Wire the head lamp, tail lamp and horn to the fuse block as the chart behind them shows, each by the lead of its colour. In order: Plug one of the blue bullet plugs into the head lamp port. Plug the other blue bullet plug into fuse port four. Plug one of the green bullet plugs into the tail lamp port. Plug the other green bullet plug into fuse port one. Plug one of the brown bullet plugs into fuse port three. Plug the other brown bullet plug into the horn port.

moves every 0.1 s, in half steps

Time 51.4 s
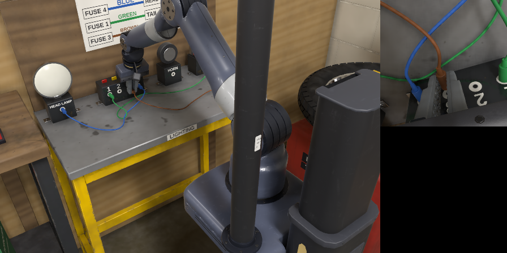C534 R437664555484595526416500446011e492566482

R493498515
R493498512
R492496514
R490498515
R488498519
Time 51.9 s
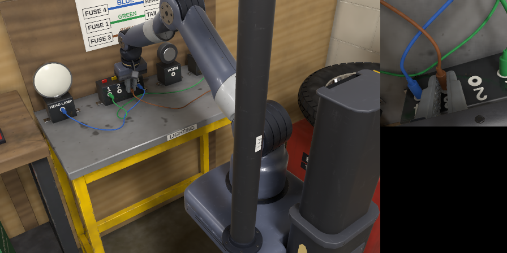C534 R436665558484596525416500446011e491569484

R489498517
hold
hold
R496498505
R500498500
R502498497
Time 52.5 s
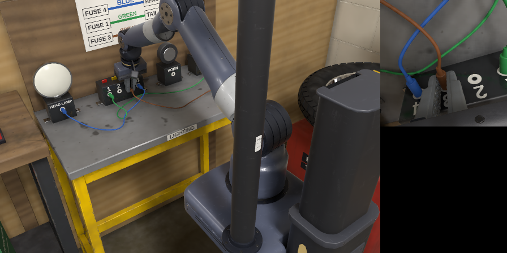C534 R435665558484595526416500446011e491569484

R504496495
R504496495
hold
hold
R504496495500500500521
hold
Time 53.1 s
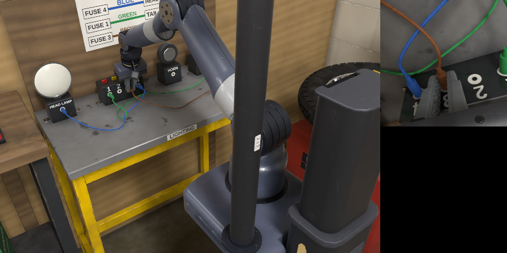C534 R436665558483595526416500446017e491568484

hold
hold
hold
hold
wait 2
R506478492
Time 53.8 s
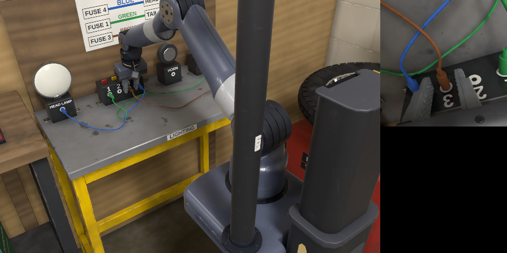C534 R436664557484595526416500446032e491568483

R514458488500502500500
R533450490502514501500
R552458495502528501500
R569474503502534501500
R579492509502536501500
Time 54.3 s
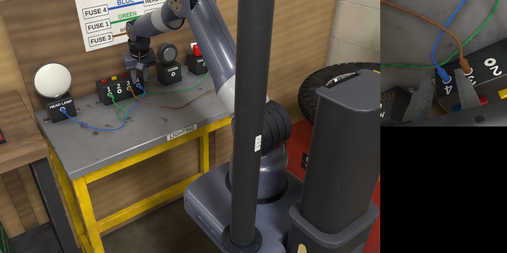C534 R448655557488595530407500464032e498559478

R581500513500538500500
R583500514502538501500
R581502513503536500500
R583500511503536500500
R581500513501538498500
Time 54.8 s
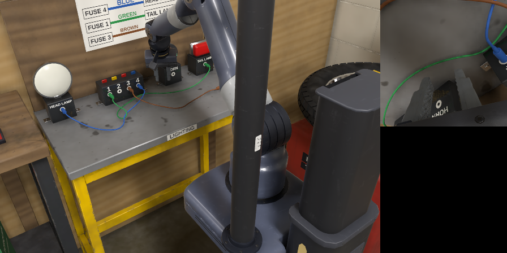C534 R470655560499594534400500498032e505555478

R583500514501538498500
R583500514503536500500
R581500513503536500500
R583502511501538498500
R581504513501538498500
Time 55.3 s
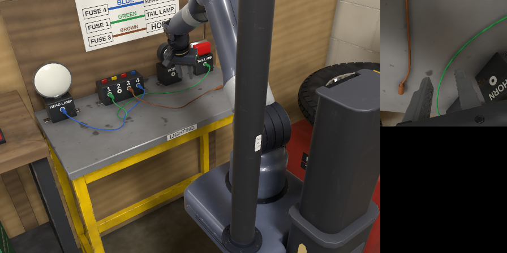C534 R492656564512593534406500533032e512553479

R581504513503538500500
R581506513504536498500
R581510513502536497500
R579514513501536498500
R570520514501534498500
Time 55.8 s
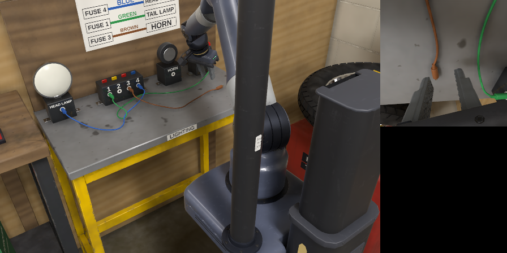C534 R513659568523593530422500563032e518555484

R557526512501530498500
R538530510501524498500
R521526509501516498500
R509514505501508498500
hold
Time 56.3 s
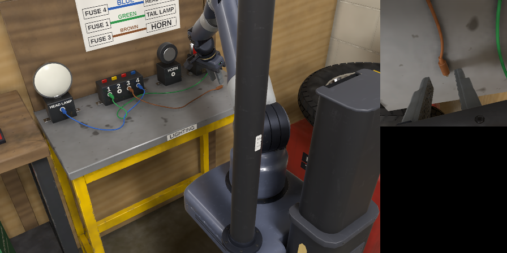C534 R521665570529592526433500574032e520560489

hold
R500500497500500500500
R501502498
R505512504
R509524507
R511532509
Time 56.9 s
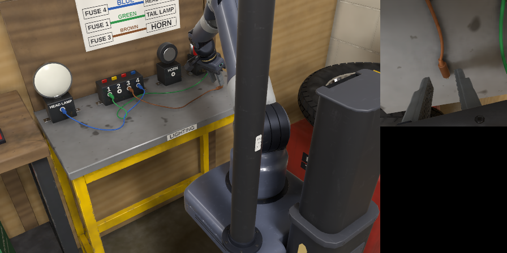C534 R521668571529592526433500574032e520561491

R509530507500502500500
R508522506
R506516505
R503508502
hold
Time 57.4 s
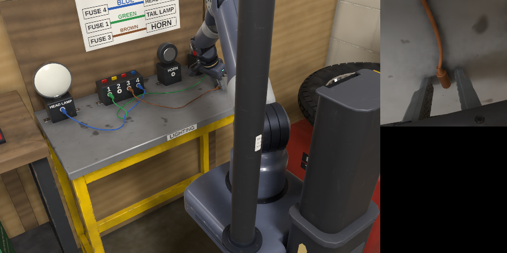C534 R523674573529592526434500575032e520565495

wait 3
R500498497
hold
R500498497
hold
hold
R501500498500500500468
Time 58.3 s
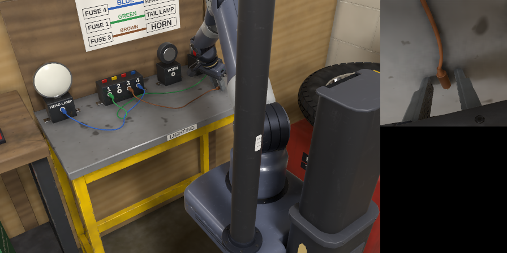C534 R523674573529592526434500575032e520565495

hold
hold
hold
hold
hold
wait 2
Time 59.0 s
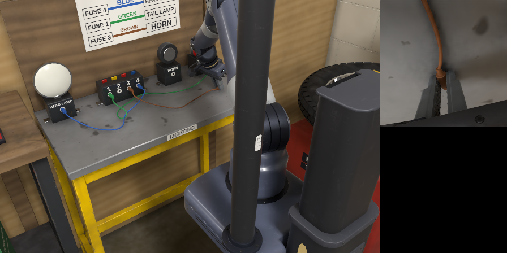C534 R523674573530592526434500575011e520565495

R501482498502496501500
R500464497502490501500
R497456498500482500500
R491458498500472500500
R483462499500466500500
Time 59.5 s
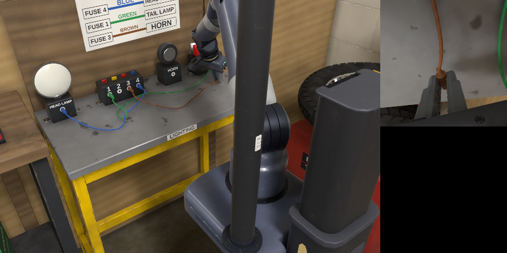C534 R521665573524592531422500563011e521560490

R473464499500464500500
R463472499500464500500
R457478500500464500500
R456486501500464500500
R456488501502464501500
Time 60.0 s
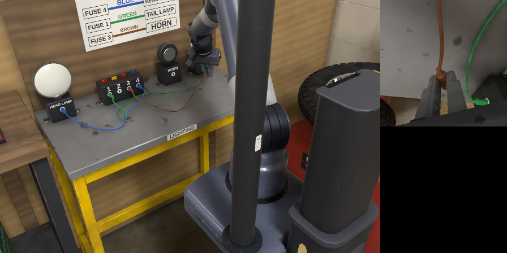C534 R511659573513592537406500533011e520556485

R457490500502464501500
R456492498500462500500
R453494499500464500500
R453496499499464502500
R454498500499464502500
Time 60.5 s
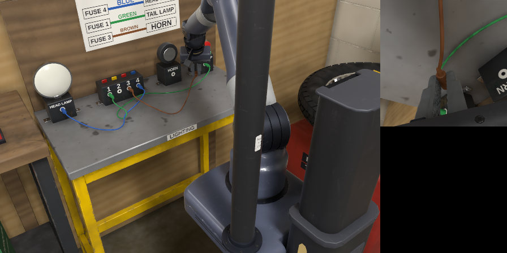C534 R498658573500592539400500499011e518555484

R454500500502462501500
R454502500502464501500
R454504500500464500500
R458506502500464500500
R459510506500464500500
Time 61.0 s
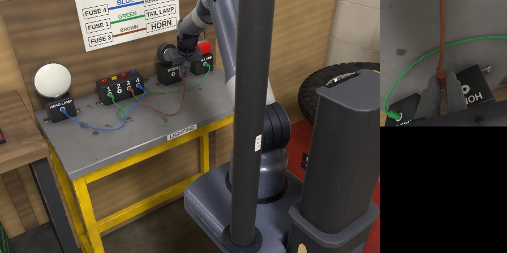C534 R486659574487592537406500466011e516557486

R465516509500466500500
R471518511502470501500
R481516511502476501500
R491512508500484500500
R498506503500492500500
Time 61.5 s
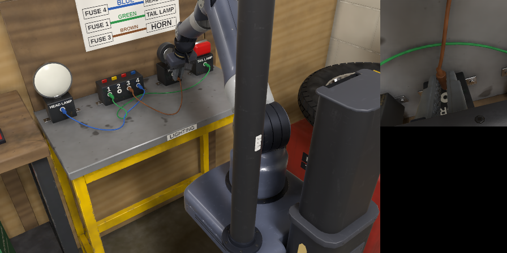C534 R480664577479592533416500446011e514562490

hold
hold
R503498512498500499500
R503500522
R499502524497500500500
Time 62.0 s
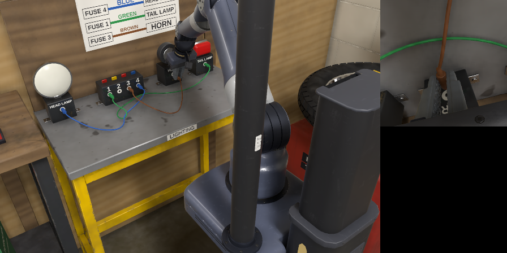C534 R480664580479593532416500445011e514564492

R497500520
R495498516
R492498514
R492498514
R492498514
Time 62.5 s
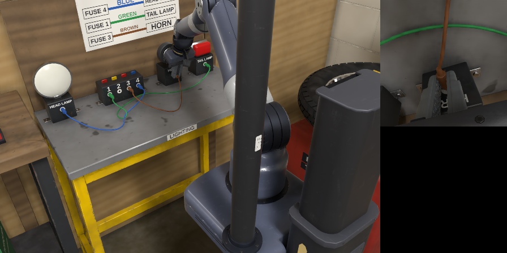C534 R478664584479593530416499445011e513568496

R489498517
R488498519503500500500
R489498517
hold
hold
R498498506
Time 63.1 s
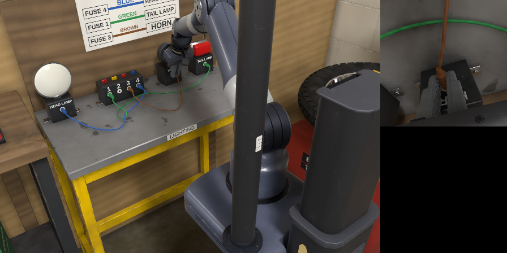C534 R478664585480594530416500445011e512571497

R499498502
R501496498
R504496495
hold
hold
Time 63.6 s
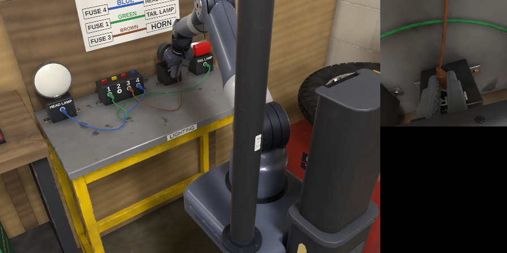C534 R478664585480593531416500445011e513569496

R504496495500500500521
hold
hold
hold
hold
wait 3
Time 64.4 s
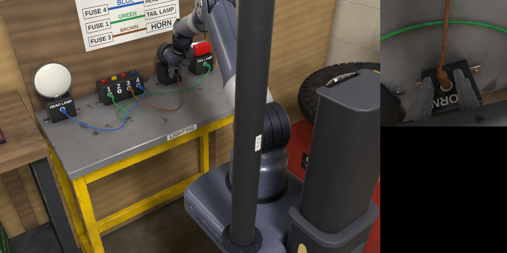C534 R478664585480593531416500445032e513569496

hold
hold
R505478491
R512454481
R522432469
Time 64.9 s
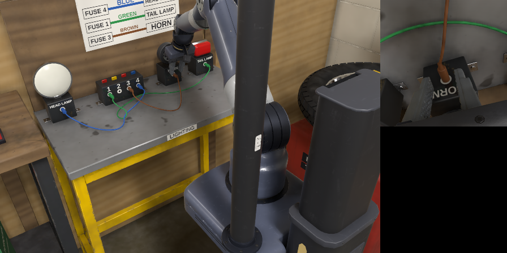C534 R479658582480593531416500445032e514565493

R530424455
R537418443
R541420438
R541428438
R537438443
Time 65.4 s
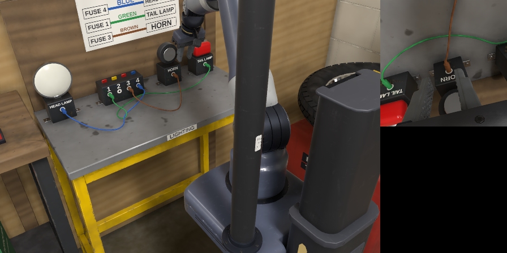C534 R489638567480593532416500445032e521549477

R530452455
R520466468
R511482483
hold
hold
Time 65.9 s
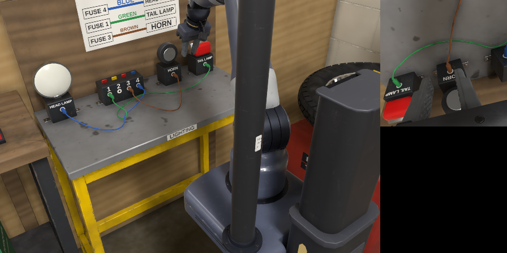C534 R493632562480593531416500445032e525544468

hold
hold
hold
hold
hold
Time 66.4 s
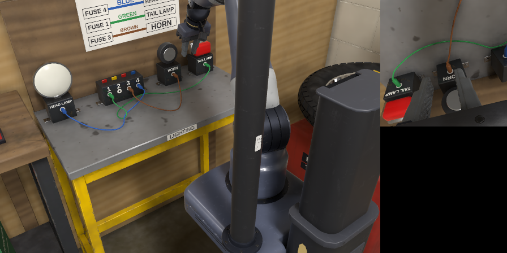C534 R493632562480593531416500445032e525544468

hold
hold
hold
hold
hold
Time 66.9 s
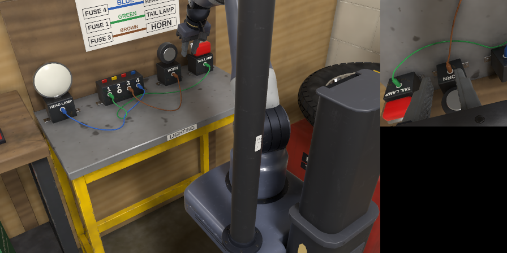C534 R493632562480593531416500445032e525544468

done
